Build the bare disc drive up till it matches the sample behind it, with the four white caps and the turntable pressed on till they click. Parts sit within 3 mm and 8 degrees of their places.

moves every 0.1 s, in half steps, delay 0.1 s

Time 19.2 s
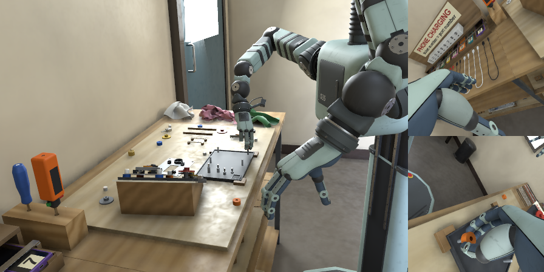C520 R533617536500600502502502400013t513525604i520551605m505551605r492536547e567533606 L535576373500600500599500512081t513510603i518411604m503411605r489410602e572481416

R502506499
R502506499
R503506501
hold
hold
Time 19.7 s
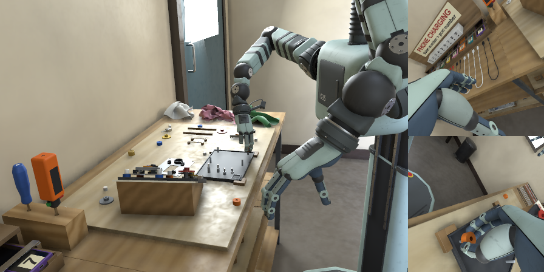C520 R533619536500600502502502400014t513525604i520551605m505551605r492536547e567534605 L535576373500600500599500512081t513510603i518411604m503411605r489410602e572481416

hold
R502504499
R502510499
R502512499
R502512499
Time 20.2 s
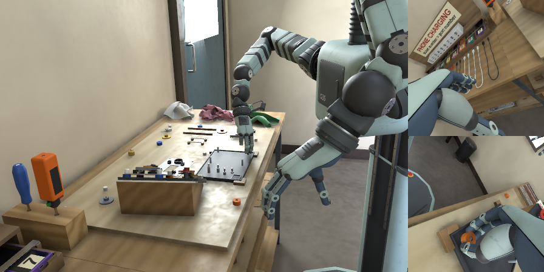C520 R533621536500600502502502400014t513525604i520551605m505552605r492536547e566534605 L535576373500600500599500512081t513510603i518411604m503411605r489410602e572481416

R502508499
hold
hold
Rt500506499i499497500m500497499
Rt501500500i500499500m500499500
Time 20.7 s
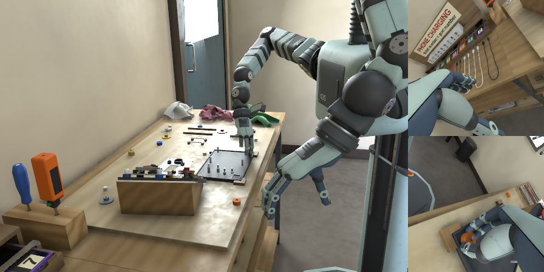C520 R533622536500600502502502400014t513525604i520551606m505552605r492536547e565533605 L535576373500600500599500512081t513510603i518411604m503411605r489410602e572481416

Rt500499500i500501500m500501500
hold
Rt500499500i500501500m500501500
Ri500502500m500502500
Rt500495500i500506500m500506500
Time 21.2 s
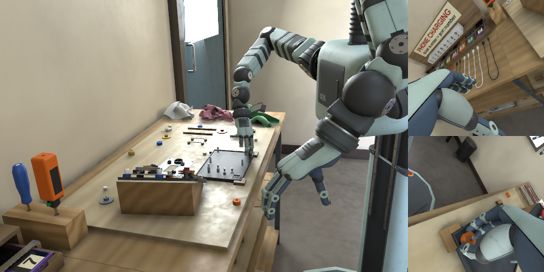C520 R533622536500600502502502400017t513523604i520553606m505553605r492536547e565533605 L535576373500600500599500512081t513510603i518411604m503411605r489410602e572481416

Rt499492500i500509499m500507500r500499504
Rt499491500i500506499r500498505
Rt499493500r500498506
R502498499t500499500r500499505
R502498499t500503500i499501501
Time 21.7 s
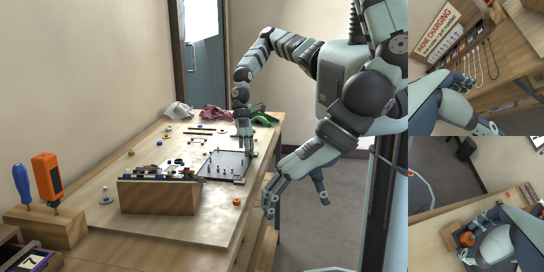C520 R533622536500600502502502400033t512514604i520560605m505560605r492534553e565534605 L535576373500600500599500512081t513510603i518411604m503411605r489410602e573481416

R502488499
R502468499
R484458509501506502500m501500500
R453464523501516502500t500501500
R425474536500526500500
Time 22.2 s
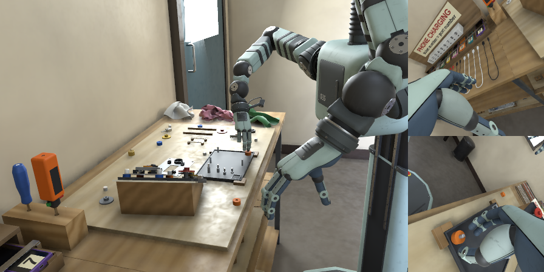C520 R529615539499600502496502400030t513518604i519561606m505560605r492534555e568533606 L536576373500600500599500512081t513510603i518411604m503411605r489410602e573481416

R409488544499532498500
R401496546500536500500
R401498546500536500500
R401498546500536500500
R399498547501536502500
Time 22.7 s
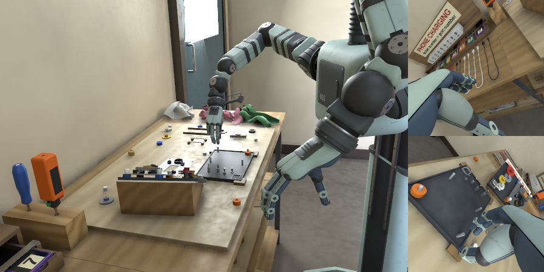C520 R502613551501600502465502407029t513518604i519560606m506560605r492534555e561528602 L535576373500600500599500512081t513510603i518411604m503411605r489410602e573481416

R399500547501536502500
R402500548501536502500
R401502546500534500500
R399504547500536500500
R401508546503536501500
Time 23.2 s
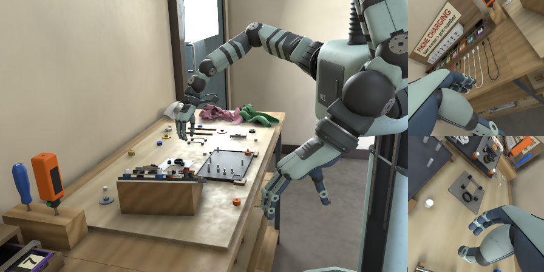C520 R475614564502600502436503423029t513518604i519560606m506560605r492534555e547529593 L535576373500600500599500512081t513510603i518411604m503411605r489410602e573481416

R403510545503536501500
R410510541501532502500
R425510536501528502500
R446508528500520500500
R464506518500514500500
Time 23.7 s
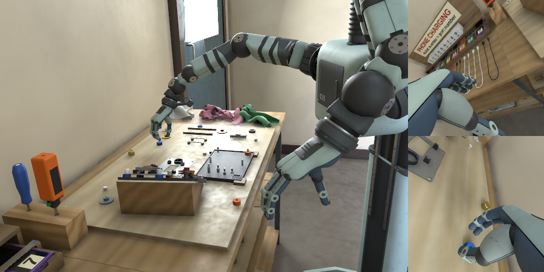C520 R452617575503600502418503443029t513518604i519560606m506560605r492534555e534537582 L535576373500600500599500512081t513510603i518411604m503411605r489410602e573481416

R480506510501508502500
R493502504501504502500
hold
hold
hold
R504502507t500498500i501502499m500502500
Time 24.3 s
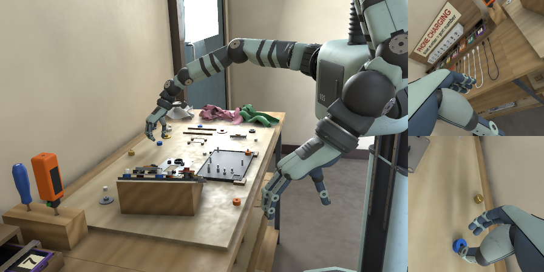C520 R449618576503600502416503446029t513518604i519560606m506560605r492534555e532540580 L535576373500600500599500512081t513510603i518411604m503411605r489410602e573481416

R506508513502500499500
R505514509i500501500
R503516501
R504518499
R504516499
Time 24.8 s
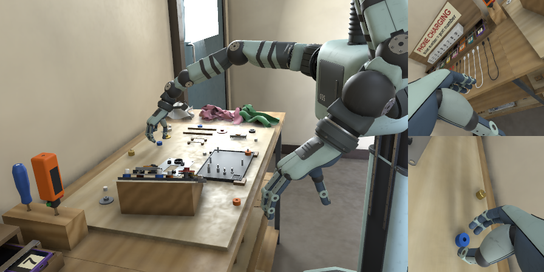C520 R450622578503600502416504446033t513517604i520562605m506562605r492534555e532543580 L535576373500600500599500512081t513510603i518411604m503411605r489410602e573481416

R502514499
R502512499
hold
L502500499
Ri501501500
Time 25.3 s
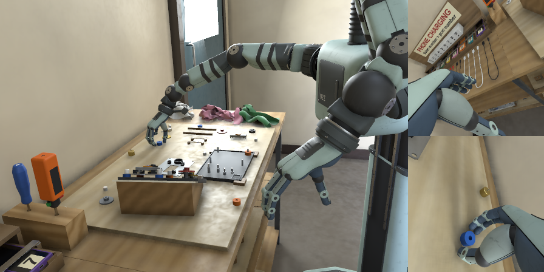C520 R450624578502600502416503446032t513517604i519561605m506562605r492534555e532545580 L536576373500600500599500512081t513510603i518411604m503411605r489410602e573481416

Ri501502500
Rt500502500i501499500m500498500
R504500499t500505500i500496500m500495500
hold
Rt500504500i500495500m500495500
R506498500t500504500i500495500m500495500
Ri500495500m500495500
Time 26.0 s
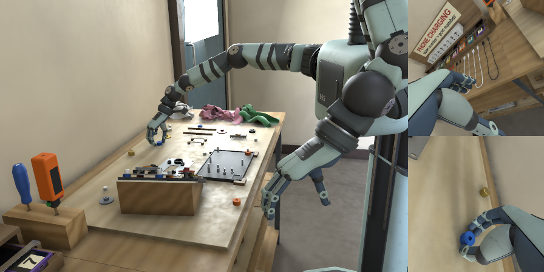C520 R449624578503600502416503446023t513522604i520558605m506557605r492534555e532544580 L535576373500600500599500512081t513510603i518411604m503411605r489410602e573481416

Rt500503500i500494500m500495500
Rt500503500i500494500m500495500
R502500499t500499500i500494500m499500500
hold
R504498499t500505499i499497499m499497499
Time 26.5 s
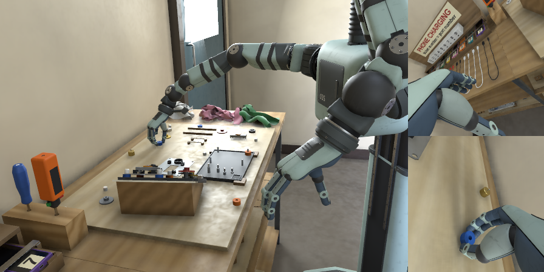C520 R450624578503600502416504446018t513522605i520552606m505553606r492534555e532544580 L535576373500600500599500512081t513510603i518411604m503411605r489410602e573481416

R504494499t501511497i499496498m500495498r500500498
R502486499t501512497i499495498m500494498
R502474499t501509498i499496499m500496499r500500498
R504468499i499496499r500500498
R502470499r500500498
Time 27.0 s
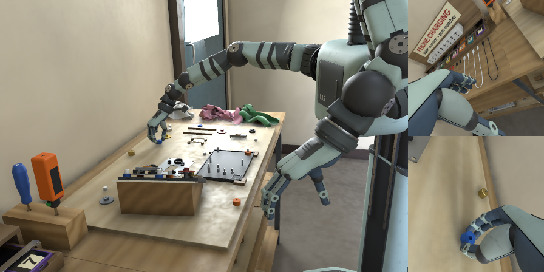C520 R450621578503600502416504446015t513524604i520552606m505551605r492534553e532541580 L535576373500600500599500512081t513510603i518411604m503411605r489410602e573481416

R502476499m500496498r500500498
R502484499
Rr500500498
Rt501509498i499495498r500500498
hold
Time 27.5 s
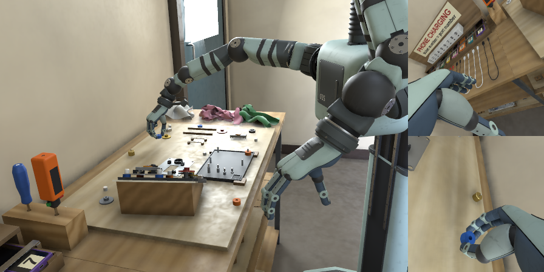C520 R450617578503600502416504446015t513524604i520552606m505551605r492534550e533539581 L535576373500600500599500512081t513510603i518411604m503411605r489410602e573481416

Rr500501498
hold
R503498497
hold
Rr500501499
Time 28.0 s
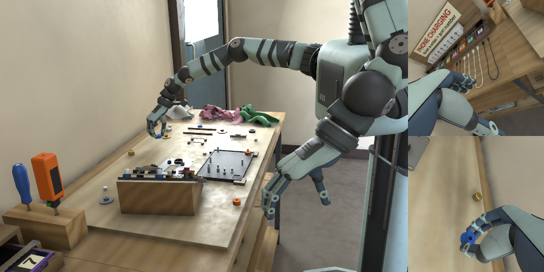C520 R450617578503600502416504446015t513524604i520552605m505551605r492535548e533539581 L535576373500600500599500512081t513510603i518411604m503411605r489410602e573481416

hold
hold
R515492487
R527486473500498500500e519482521
R543480457500496500500e531472530
R555478443500494500500t500511497m500495498e534462529
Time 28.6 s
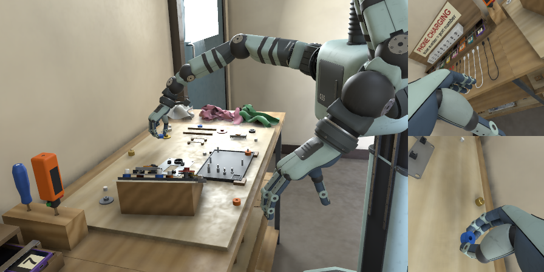C520 R455615572503600502416504445015t513524604i520552605m505551605r492536547e537535585 L535576373500600500599500512081t513510603i518411604m503411605r489410602e573481416

R563478434500494500500e534466527
R567478428500494500500
R569482426500494500500
R569488426500494500500
R571494425500492500500
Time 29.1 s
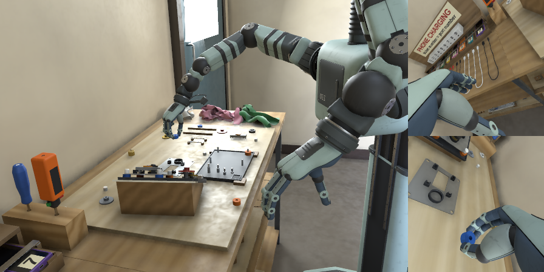C520 R472610553502600503420503441015t513524604i520552605m505551605r492536547e547527592 L535576373500600500599500512081t513510603i518411604m503411605r489410602e573481416

R571498427499492498500
R571502425499492498500
R569506426500494500500
R567508428500494500500
R566508431500494500500
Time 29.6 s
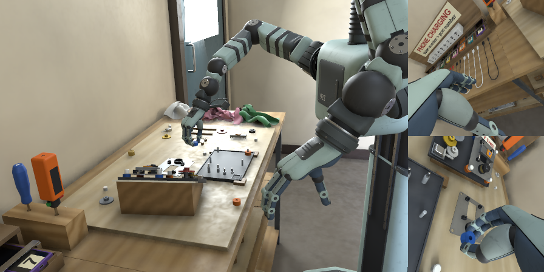C520 R490611533502600503424504436015t513524604i520552605m505551605r492536547e548525593 L535576373500600500599500512081t513510603i518411604m503411605r489410602e572481416

R555508443499494498500
R542508455499494498500e484504488
R528512470e487506494
R518514484
R510510493
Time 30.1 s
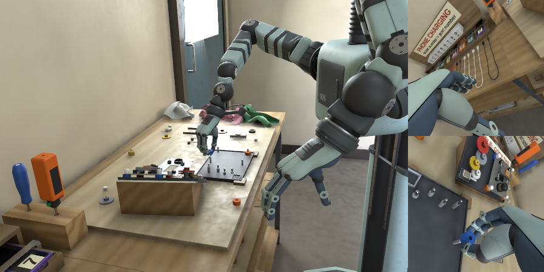C520 R500614523503600503426504433015t513524604i520552605m505551605r492536547e544525589 L535576373500600500599500512081t513510603i518411604m503411605r489410602e572481416

hold
hold
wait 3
R499500503
hold
hold
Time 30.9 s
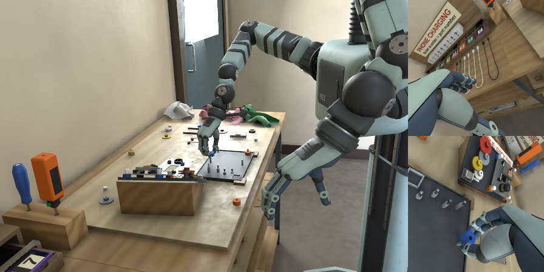C520 R500615523503600503426504433015t513524604i520552605m505551605r492536547e544525589 L535576373500600500599500512081t513510603i518411604m503411605r489410602e573481416

hold
R503500503501500502500
R502502508
R502502506
R501502502
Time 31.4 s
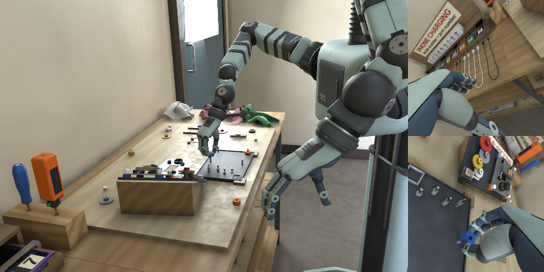C520 R500616524502600503426504433015t513524604i520552605m505551605r492536547e545526590 L535576373500600500599500512081t513510603i518411604m503411605r489410602e573481416

R500504500
R498506501
R498506501
R502506499
R502506499
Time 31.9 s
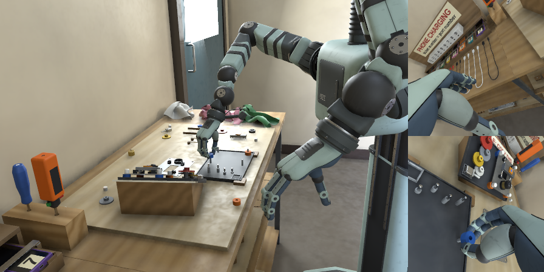C520 R500617524502600503426504433015t513524604i520552605m505551605r492536547e544527590 L535576373500600500599500512081t513510603i518411604m503411605r489410602e573481416

R502504499
R503502501
hold
hold
hold
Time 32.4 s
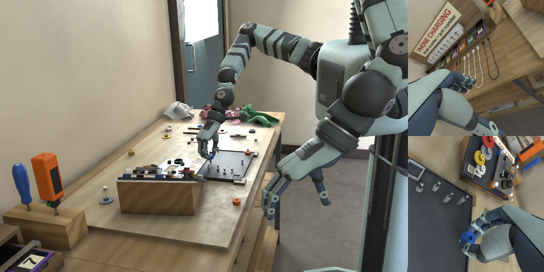C520 R500618524502600503426504433014t513525604i520552605m505551605r492536547e544527590 L535576373500600500599500512081t513510603i518411604m503411605r489410602e573481416

R502498499
R502500499
R502506499
R502510499
R502510499
R503510501
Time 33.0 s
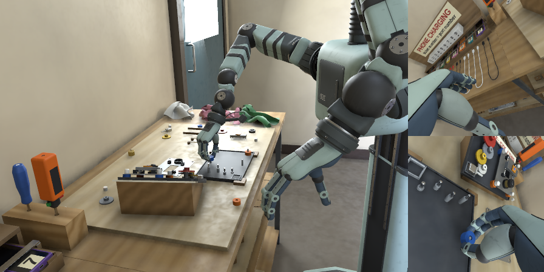C520 R500620523502600503426504433015t513525604i520552605m505551605r492536547e543528589 L535576373500600500599500512081t513510603i518411604m503411605r489410602e573481416

R503510501
hold
R502502499
hold
hold
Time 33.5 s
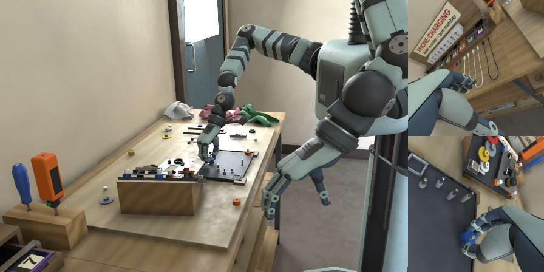C520 R500622524502600503426504433015t513524604i520552605m505551605r492536547e542529589 L535576373500600500599500512081t513510603i518411604m503411605r489410602e573481416

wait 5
R504500499t500506499i500497500m500497499
Rt500501500i500499500m500499500
Rt500499500i500501500m500501500
hold
R503498501t500499500i500501500m500501500
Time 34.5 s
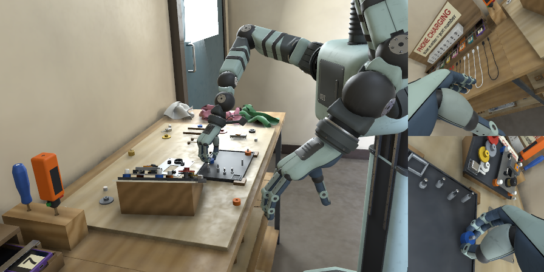C520 R500622523502600503426504433017t512523605i520553606m505552605r492536547e542529589 L535576373500600500599500512081t513510603i518411604m503411605r489410602e573481416

Ri500502500m500501500
Rt500495500i500505500m500505500
Ri500506500m500509500r500499504
Rt500497500m500509500r500498505
Rm500508500r500498506
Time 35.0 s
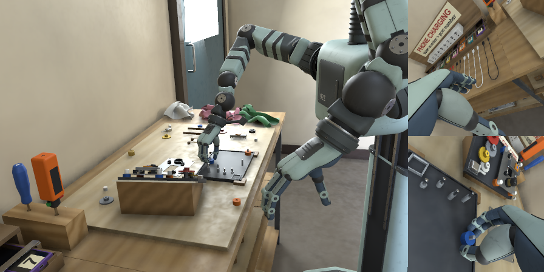C520 R500622524502600503426504433027t512519605i520559606m505557605r492536549e542529589 L535576373500600500599500512081t513510603i518411604m503411605r489410602e573481416

R500500500m500507500r500499504
Rr500499504
R500490500
R503470501m500502501
R498460513500506500500m500498501
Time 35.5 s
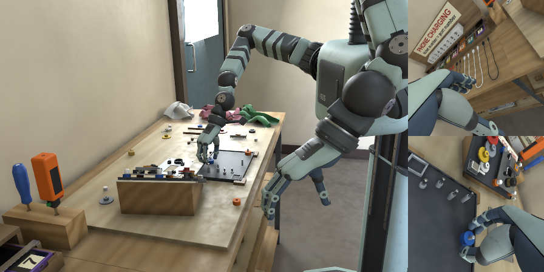C520 R500620524502600503426504433031t512518605i520560606m505565605r492533555e543527589 L535576373500600500599500512081t513510603i518411604m503411605r489410602e572481416

R486462534500518500500m500496501
R475474554498528501500m500496500
R469488567498534501500
R466496572500538500500
R464498572502538499500m500499500e518512517
